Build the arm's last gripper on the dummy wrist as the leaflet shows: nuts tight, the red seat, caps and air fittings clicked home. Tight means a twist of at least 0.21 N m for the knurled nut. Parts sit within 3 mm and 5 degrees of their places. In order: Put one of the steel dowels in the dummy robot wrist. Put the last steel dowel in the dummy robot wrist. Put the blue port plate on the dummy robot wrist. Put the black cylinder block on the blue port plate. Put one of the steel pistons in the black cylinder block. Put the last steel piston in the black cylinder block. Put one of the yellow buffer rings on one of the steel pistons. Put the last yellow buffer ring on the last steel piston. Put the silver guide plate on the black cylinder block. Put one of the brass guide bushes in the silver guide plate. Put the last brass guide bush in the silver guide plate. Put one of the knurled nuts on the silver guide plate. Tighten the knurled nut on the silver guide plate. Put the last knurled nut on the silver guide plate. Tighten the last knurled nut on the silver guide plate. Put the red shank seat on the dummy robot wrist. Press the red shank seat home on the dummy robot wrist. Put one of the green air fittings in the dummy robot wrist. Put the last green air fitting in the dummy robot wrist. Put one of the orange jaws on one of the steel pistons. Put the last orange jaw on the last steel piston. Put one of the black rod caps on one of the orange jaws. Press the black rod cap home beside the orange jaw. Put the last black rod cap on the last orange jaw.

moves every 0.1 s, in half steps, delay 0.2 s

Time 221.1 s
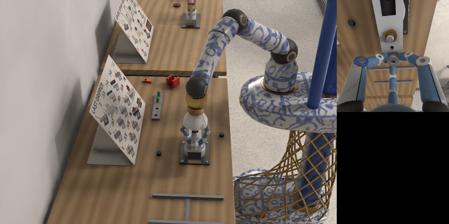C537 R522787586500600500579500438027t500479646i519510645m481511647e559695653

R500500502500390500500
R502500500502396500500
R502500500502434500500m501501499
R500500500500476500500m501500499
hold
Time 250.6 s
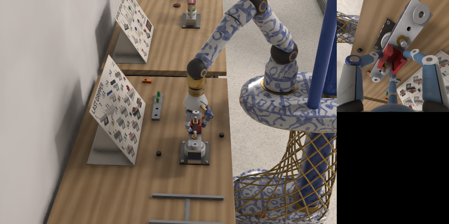C537 R523784611499600500400499505054t500466646i530518646m469517646e576679657

Ri502502500
hold
R500496500t500499500
R500492500t500498500i501501500
R500486500t500498501m499500500
R500480500500502498500i501500500
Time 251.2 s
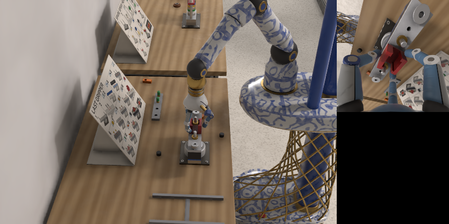C537 R523784611499600500400499505060t500462646i533519646m467519646e576679657

R500478500
R500478500
R501480502
R500484502
R500490500
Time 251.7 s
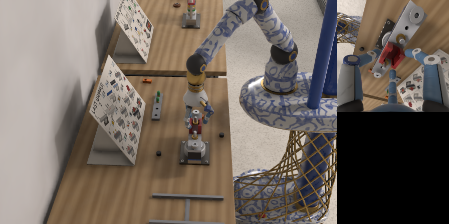C537 R523779611500600500400500506062t500460647i534520646m466519646e578677658

hold
R500498500
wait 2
Rt500506500i495497500m505498500
Rt500512500i491495500m509495500
Rt500513500i490494500m510494500
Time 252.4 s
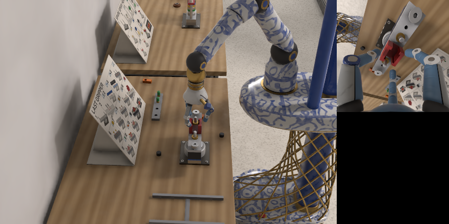C537 R523777611500600500400500506062t500460647i534519646m466519646e578677658

Rt500502500i499499500m501499500
Rt500505498i494496498m506497498
Rt500503500i498499500m502499500
Ri496498500m503498500
Rt500499501i500501501m500500501
